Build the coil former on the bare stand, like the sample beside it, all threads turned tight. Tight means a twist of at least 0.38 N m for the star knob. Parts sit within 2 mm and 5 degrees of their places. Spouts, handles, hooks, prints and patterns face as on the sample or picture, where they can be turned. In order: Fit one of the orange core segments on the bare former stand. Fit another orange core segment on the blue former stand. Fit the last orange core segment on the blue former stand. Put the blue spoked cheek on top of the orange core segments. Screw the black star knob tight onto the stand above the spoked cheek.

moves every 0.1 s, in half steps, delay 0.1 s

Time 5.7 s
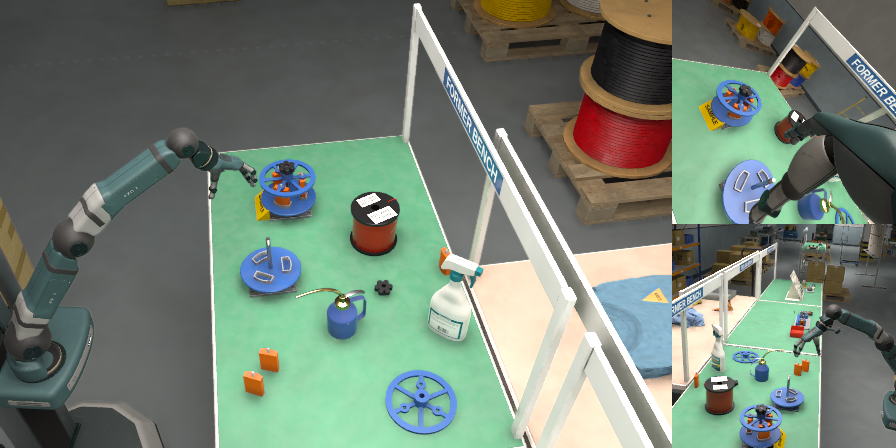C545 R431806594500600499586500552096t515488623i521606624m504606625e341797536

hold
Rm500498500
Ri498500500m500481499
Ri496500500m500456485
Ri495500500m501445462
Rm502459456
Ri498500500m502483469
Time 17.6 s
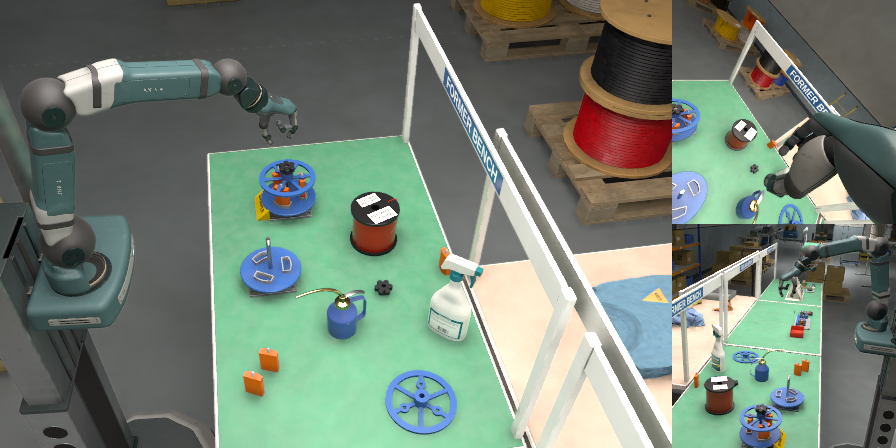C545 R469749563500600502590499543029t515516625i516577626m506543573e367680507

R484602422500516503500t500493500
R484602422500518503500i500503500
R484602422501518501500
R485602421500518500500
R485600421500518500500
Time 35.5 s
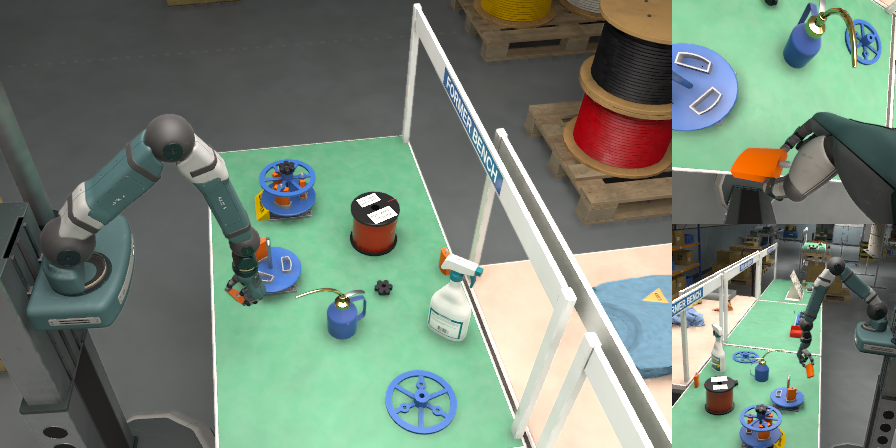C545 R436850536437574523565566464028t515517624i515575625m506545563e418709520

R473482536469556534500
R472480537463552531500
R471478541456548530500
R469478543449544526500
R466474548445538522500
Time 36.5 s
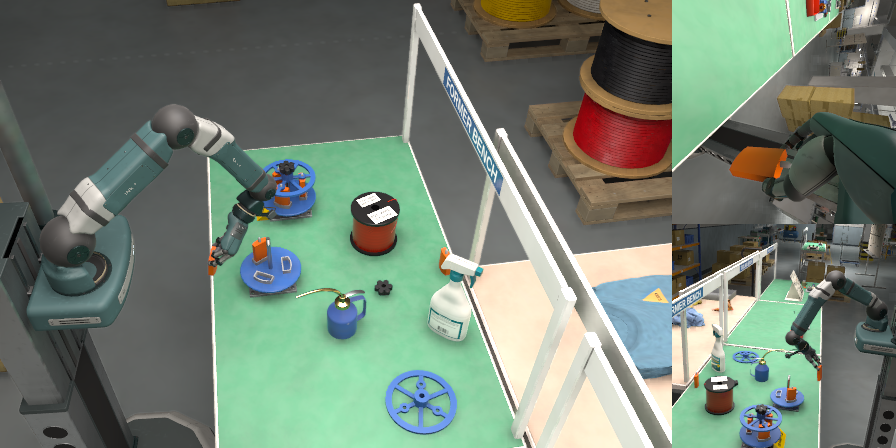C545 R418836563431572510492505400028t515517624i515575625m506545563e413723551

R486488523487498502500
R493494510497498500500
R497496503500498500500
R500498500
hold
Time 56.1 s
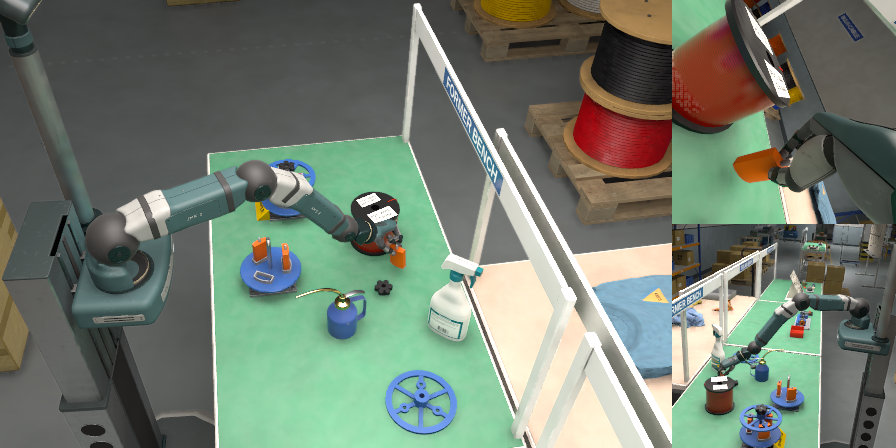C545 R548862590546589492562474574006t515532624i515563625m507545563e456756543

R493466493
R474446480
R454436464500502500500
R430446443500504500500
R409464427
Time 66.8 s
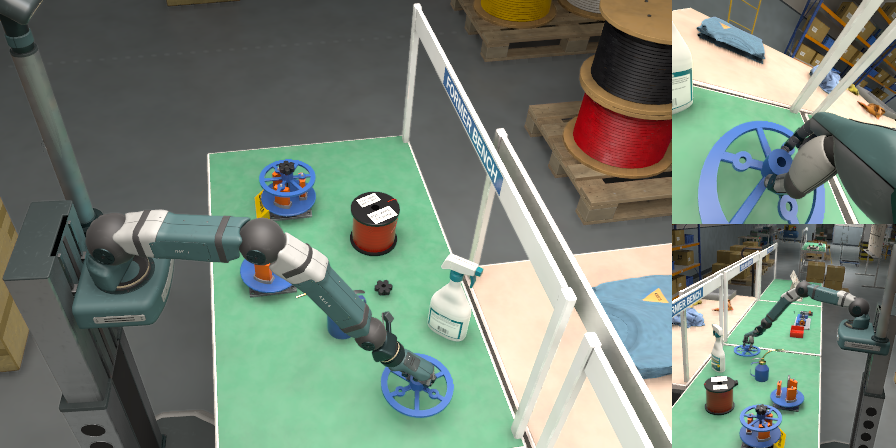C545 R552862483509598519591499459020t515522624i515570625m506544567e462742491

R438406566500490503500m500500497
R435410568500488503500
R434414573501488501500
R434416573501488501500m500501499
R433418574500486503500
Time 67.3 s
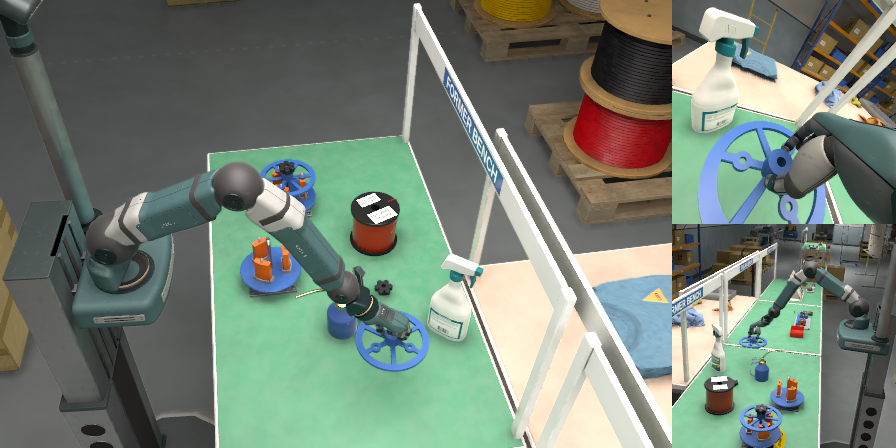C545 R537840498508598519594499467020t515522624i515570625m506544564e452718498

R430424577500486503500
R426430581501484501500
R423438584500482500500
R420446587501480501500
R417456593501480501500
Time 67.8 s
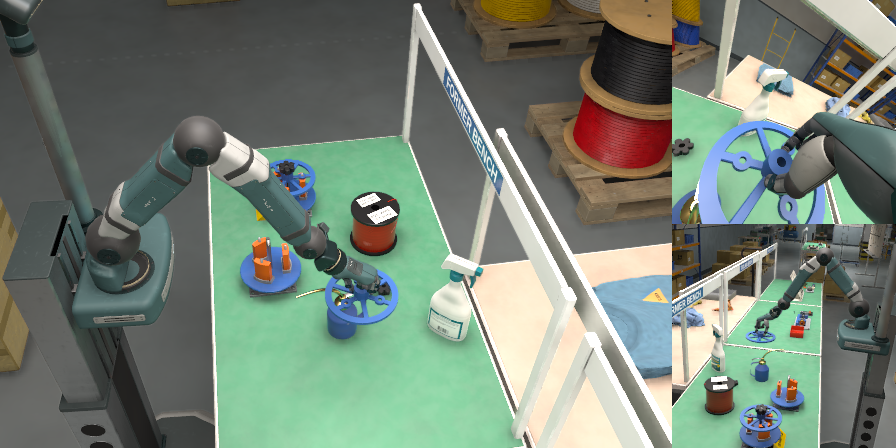C545 R515819521505598520598499482020t515522624i515570625m506545563e431695508

R414468595501478501500
R414484595500476503500
R413498597500474503500
R413512597500472500500
R413524597500472500500
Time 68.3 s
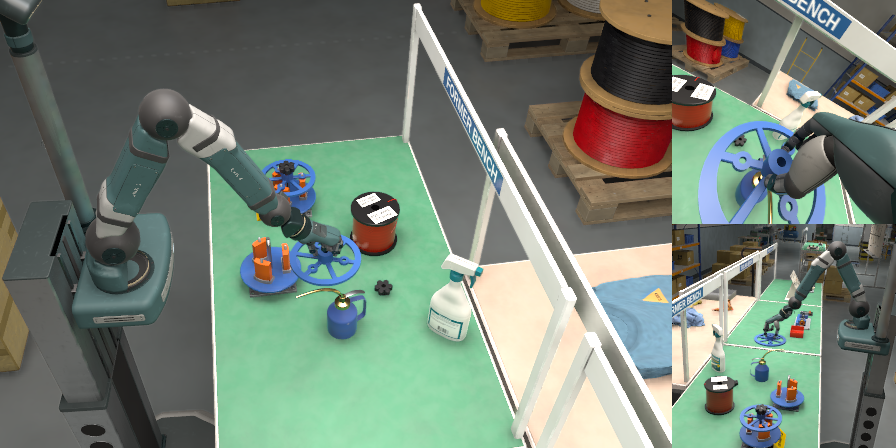C545 R494814542500598520600500502020t515522624i515570625m506545563e419689514

R414536595501472501500
R417544593501472501500t500513497
R417546593501470501500
R416546591500470500500
R423544584500472500500
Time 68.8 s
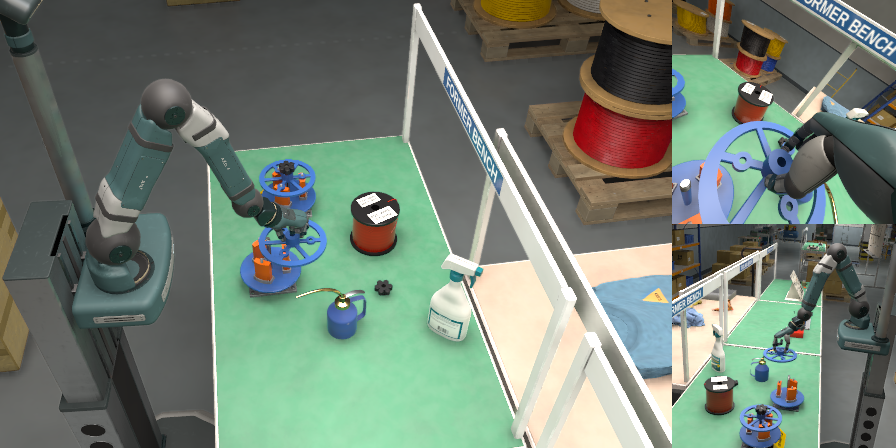C545 R471824566494598519596500528020t515522624i515570625m506545563e419692527

R430540574501474501500
R445534558501480501500
R462526541501486501500
R478518526
R487512513501496501500
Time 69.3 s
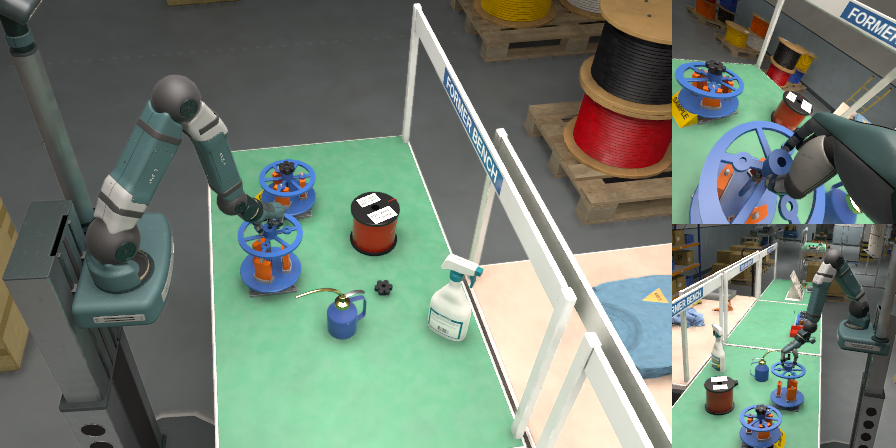C545 R456834583491598518588500547020t514522624i515570625m506545563e420698540

R493506504
R499502501
hold
hold
R497508500
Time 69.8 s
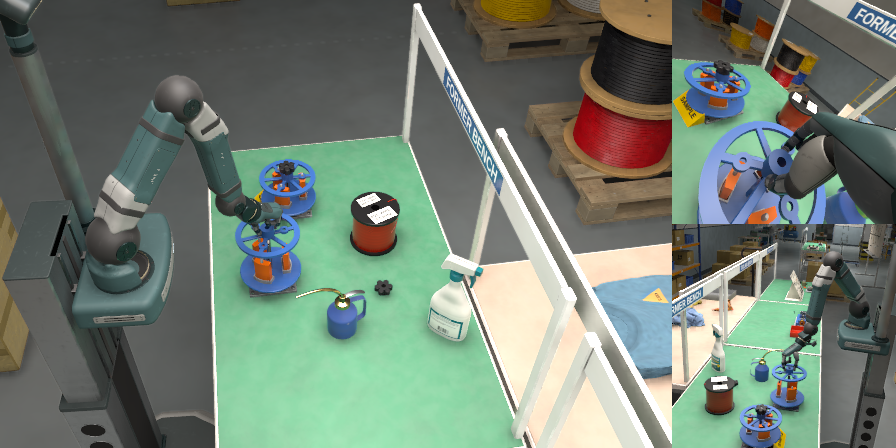C545 R454836584490598518587500549020t514522624i515570625m506545563e421700543

R496516499
R499522499
R500522500
R500524500
R500524500
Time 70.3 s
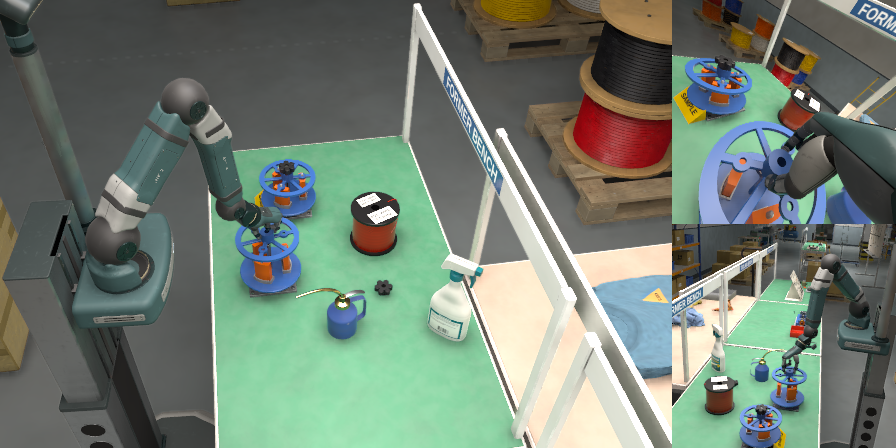C545 R454841584490598518587500549020t514522624i515570625m506545563e423704545

R500522500
R499518499
R500508497504506501500
R500502497510514504500
R500502497516520507500
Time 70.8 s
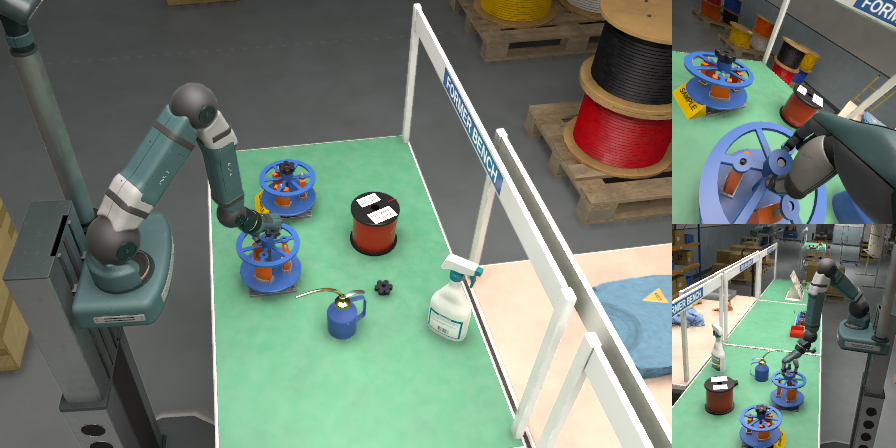C545 R454846584489597521589500546020t514522624i515571625m506545563e427709549

R501502496518524507500
R501500496514518506500
R500500497509510503500
R499500499504504501500
hold
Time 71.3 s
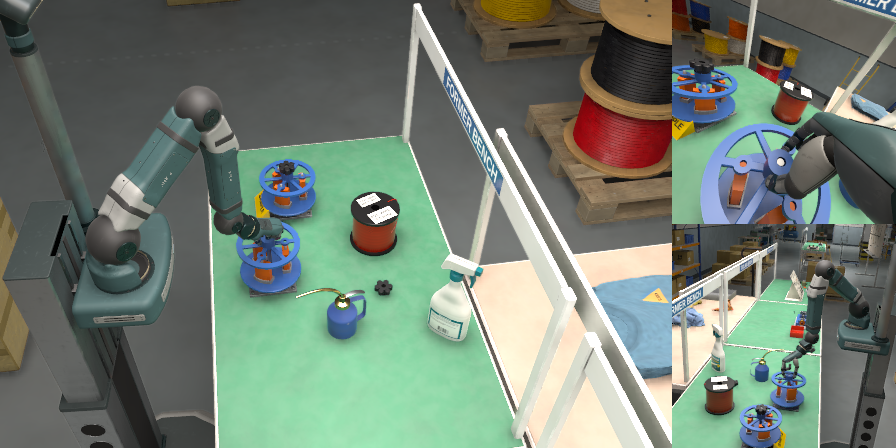C545 R454847584489593534595500532020t513522624i515571625m506545563e429711549

hold
R500502500503502500500
R500506500504504501500
R500510500
R500514500
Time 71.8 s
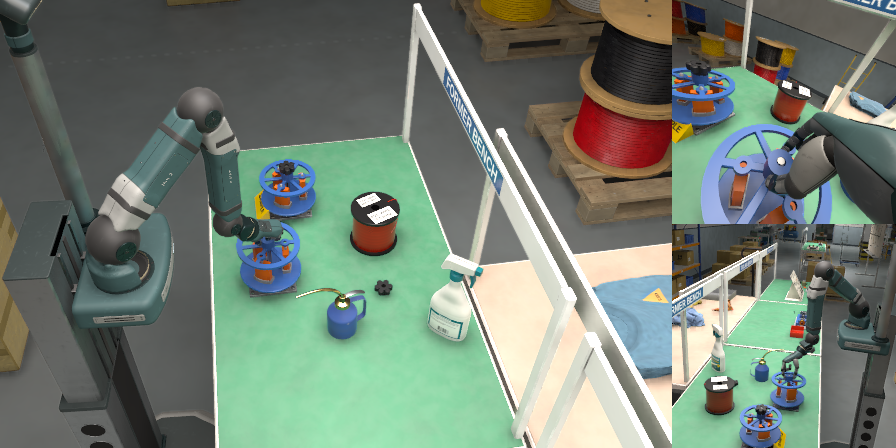C545 R454847584489593536595500530020t513522624i515571625m506545563e429712550

R500518500
R500518500
R499516499
R499512499t502510498i501490498
R500508500t501503500i501497500
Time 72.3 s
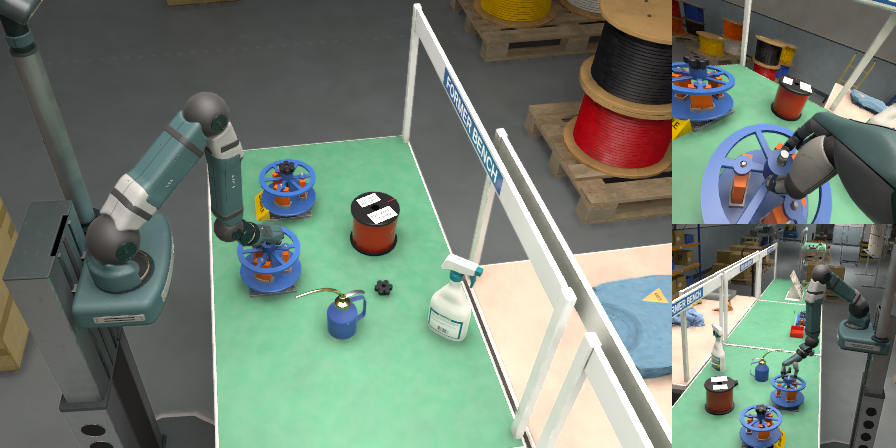C545 R454852584489593536596500530020t513522624i515571625m506545563e432716552

R500502500t500499500i500501500
Rt499497500i500503500
Rt499495500i500505500
Rt500493500i500507500m500499505
Rt501495500m500500506
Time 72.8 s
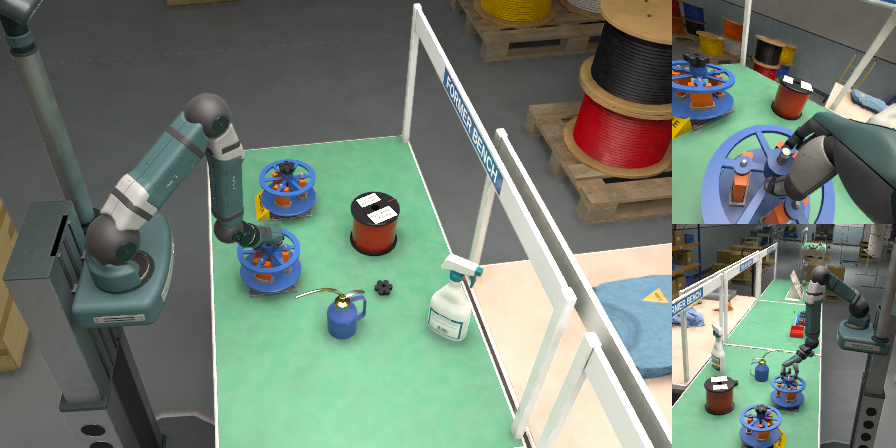C545 R454853584489593536595500530026t513518624i515575625m506544563e432717553

Ri500503500m500500506
R500500500m500500506
Rt501500500m500499505
hold
hold
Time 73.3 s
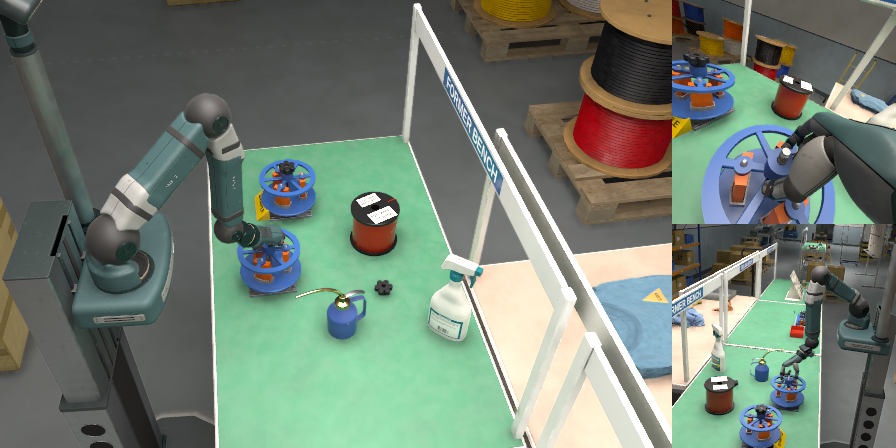C545 R454853584489593536595500530032t515514624i515579625m506543573e432717553

R500486500t500498500i500502500
R504470499
R517448497497498497500
R534434494493498496500
R566442490489500494500
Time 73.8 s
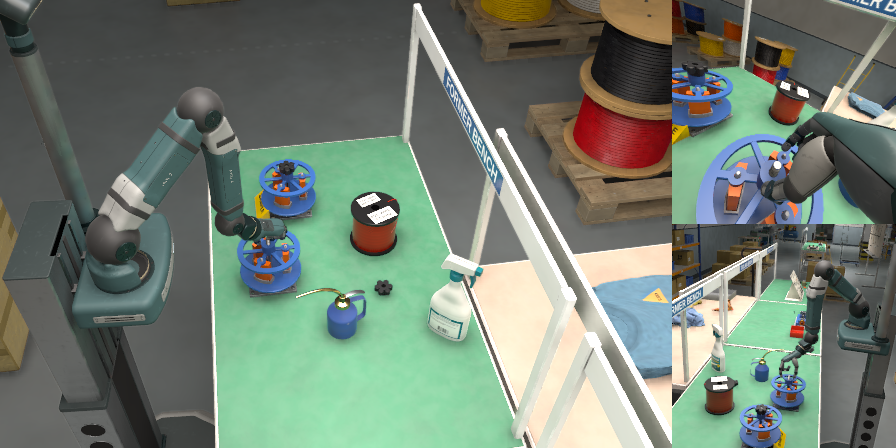C545 R458843584490594533595499530034t515513624i515581625m506543574e428708546

R597460487486500492500
R614488484484498490500
R619508482482494490500
R617524481480490489500
R614534481480488489500
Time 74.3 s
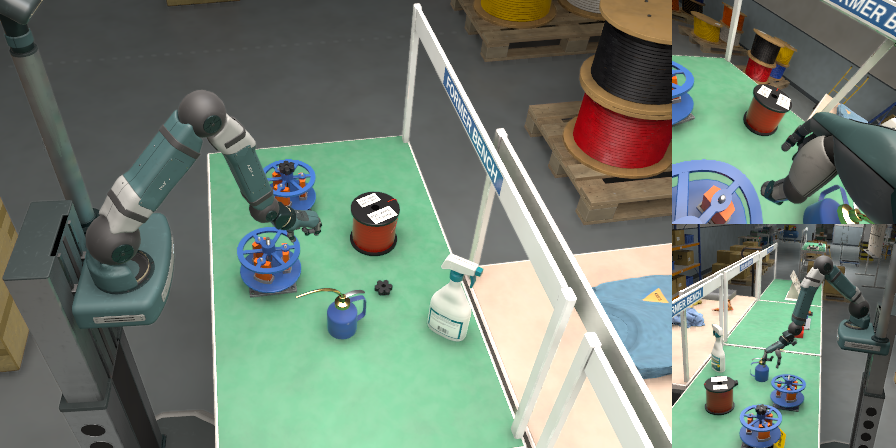C545 R487841579498598518594496535034t515513624i515581625m506543574e435709539

R610544482479486490500
R607552482479486490500
R605558482480484492500
R600564484480484492500
R597568484482486493500
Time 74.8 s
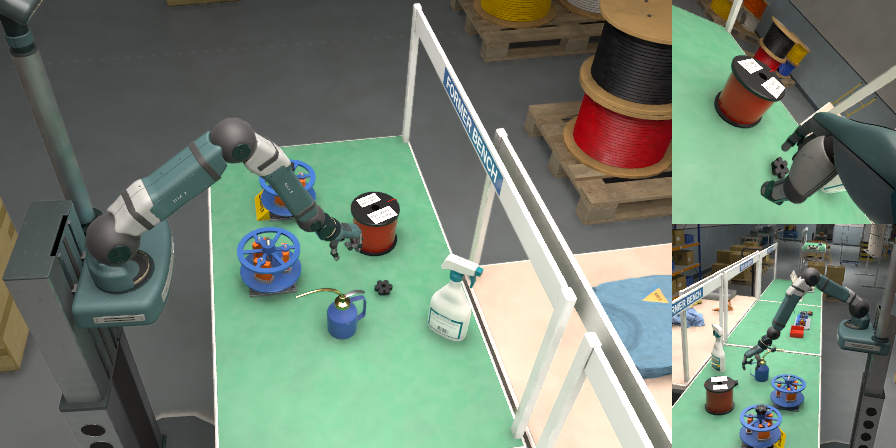C545 R517855575504600498587498549034t515513624i515581625m506543574e450728538

R595570484484488493500
R582568485489490494500
R565562488491492494500
R544552493496496496500
R524540496497498497500
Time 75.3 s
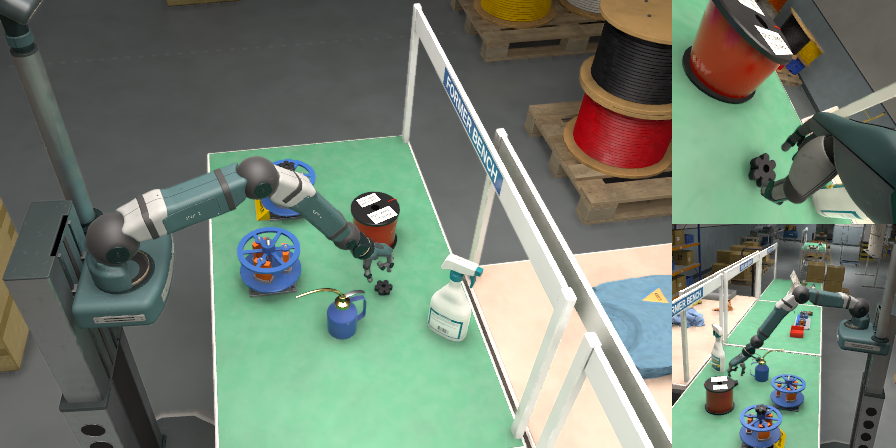C545 R536871571508599488583500556034t515513624i515581625m506543574e458749536

R511528497
R504516499
R501508499
hold
hold
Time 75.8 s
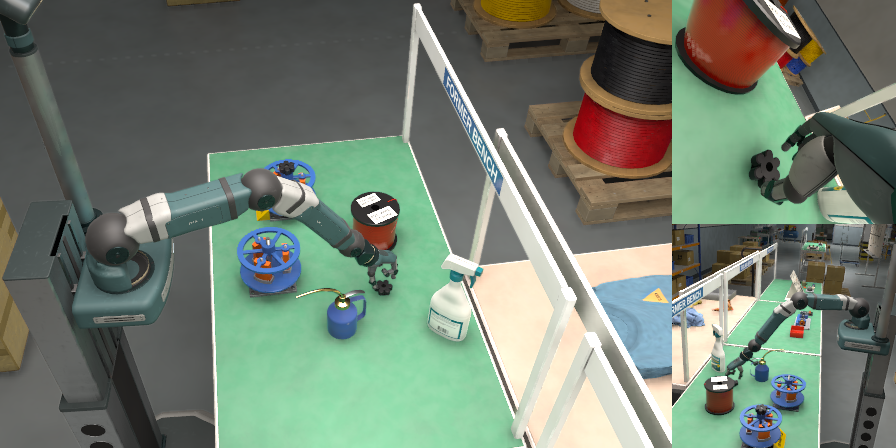C545 R539876571509599487583500556034t515513624i515581625m506543574e459757536

hold
R500514500
R500528500t500505500i500495500
R500532500
R500526500t500505500i500495500
R499516501t500504500i500495500
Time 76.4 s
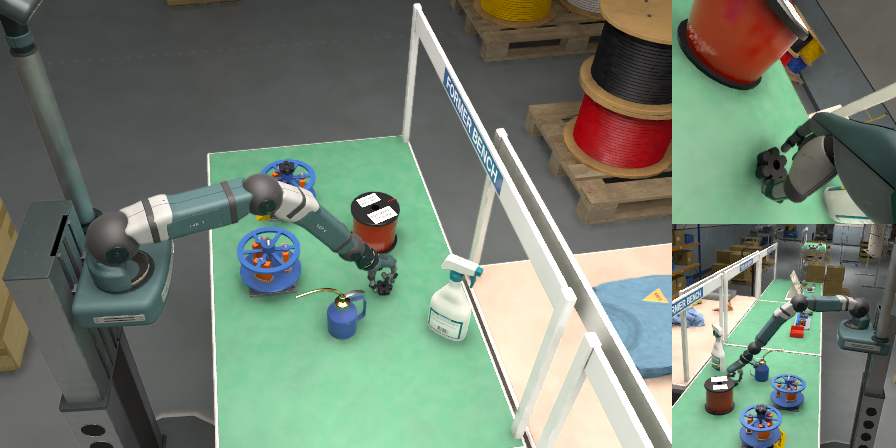C545 R539881571509599487583500556029t515516624i515577625m506543574e459762536

Rt500504500i500495500
R500500500t500504500i500495500
Rt500501500i500497500
Rt501505499i501494499m500500499
Rt501509498i502490498m500500497
Rt501510498m500500497
